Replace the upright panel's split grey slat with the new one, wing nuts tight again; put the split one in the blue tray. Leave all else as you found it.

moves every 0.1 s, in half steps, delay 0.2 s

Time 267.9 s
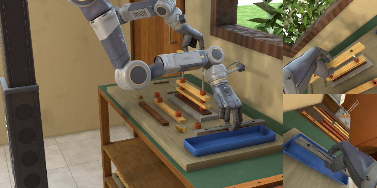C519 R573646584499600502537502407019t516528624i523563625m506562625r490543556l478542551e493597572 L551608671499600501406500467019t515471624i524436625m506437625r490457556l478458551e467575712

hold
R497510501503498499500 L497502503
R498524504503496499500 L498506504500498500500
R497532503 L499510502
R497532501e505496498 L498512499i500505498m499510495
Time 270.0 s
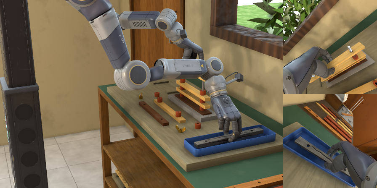C519 R573655585500600503539503408023t516526625i524564625m506564625r490543556l478542551e492598572 L551624672498600500406498466019t515471624i524437624m506437625r490457556l478458551e463579710

R497456501r500498506l501497504 L497530501
R497466501r500499505l501499505 L497520501500500500500t501487497i499504500m500507498
R497480501 L497510501t500496499i500501500m500502499
Rr500500502l500500503 Lt500501500i500499500m500499500
Rt499500500r500500502 Lt500502500i500498500m500498500
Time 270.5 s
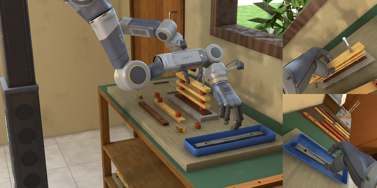C519 R573644585500600503539503408032t516523624i524570625m506570625r490540561l479539555e492598572 L551633672497600499406497467019t515471624i524436625m506437625r490457556l478458551e461582708

Rr500500502l500500502 Lt500503500i500497500m500497500
Rr500500502 Lt500504500i500496500m500496500
Rr500500502
Lm500497500r500500503l501502502
Lm500498500r500501504l501503503
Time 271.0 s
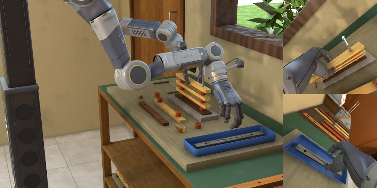C519 R573644585500600503539503408032t515523624i524570625m506570625r490541565l478539559e492597572 L551634672497600500406498467026t515475625i524433625m506434625r490457556l478458551e461583708

Li500499500m500498500r500502507l501502505
Lr500501504
Lr500499504l500500502
Lr500500502l500500502
Lr500500502
